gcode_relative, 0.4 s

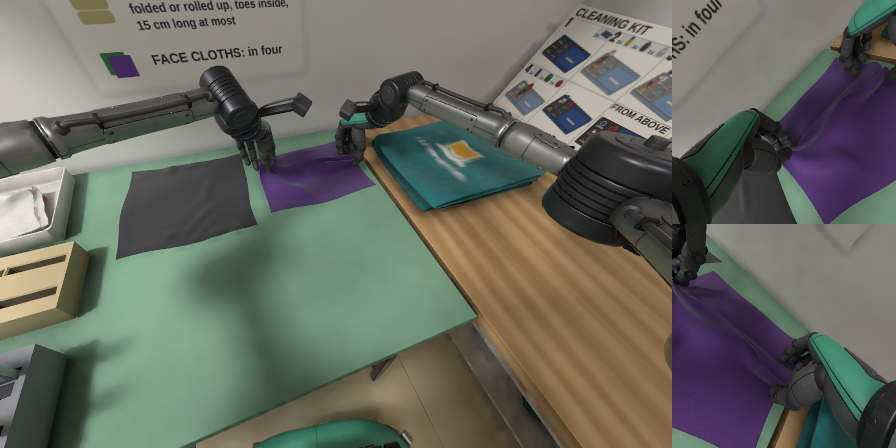R 719 -159 816, -3 4 -100, 92 38 -1, 44, tips 15 20 124, 21 77 125, 4 82 125, -13 77 122, -28 79 109. L 668 37 843, -3 -4 -100, -100 2 2, 0, tips 16 -45 122, 23 -55 125, 4 -56 124, -13 -51 122, -27 -53 109. Base. Head -10 38. Camera 173 -15 1218, 63 -14 -76, -17 -98 4

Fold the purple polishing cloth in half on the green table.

T1 G91 G1 X-3.6 Y-0.9 Z-0.8 A0.0 B0.0 C0.0 S42.3
T1 M100 (thumb) -0.1 2.8 -0.3
T1 M100 (index) 0.0 -0.6 0.0
T1 M100 (ring) 0.0 -3.4 -0.3
T1 M100 (little) 0.0 -3.3 -0.8
